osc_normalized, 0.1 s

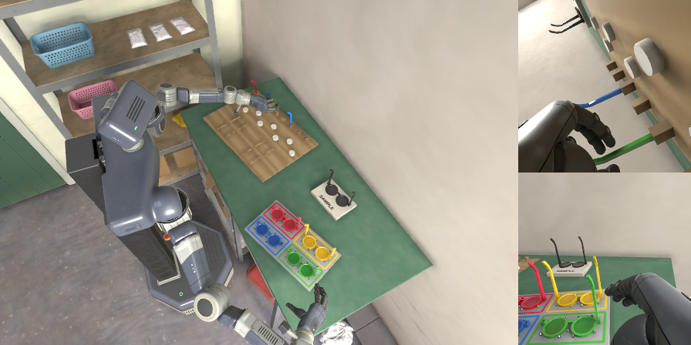R 411 -557 118, 8 75 -66, 96 12 24, 96, tips 15 -12 123, 21 106 124, 4 106 125, -13 107 122, -28 104 102. L 685 353 97, 96 16 -22, -17 99 0, 19, tips 15 -30 124, 24 -64 125, 6 -64 125, -10 -40 66, -21 -39 59. Base. Camera 176 -744 1274, 20 52 -83, 93 -36 0

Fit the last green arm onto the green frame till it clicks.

[0.000, 0.000, 0.000, 0.000, 0.000, 0.000, -1.00, 0.000, 0.000, 0.000, 0.000, 0.000, 0.000, 0.000, 0.000, 0.000, 0.000, 0.000, 0.000, 0.000, 0.000, 0.000, 0.000, 0.000, 0.000, 0.000, 0.000, 0.000, 0.79, 0.000, 0.000, 0.000, 0.000, 0.000, 0.000, 0.000, 0.000, 0.000, 0.000, 0.000, 0.000, 0.000, 0.000, 0.000, 0.000, 0.000, 0.000]
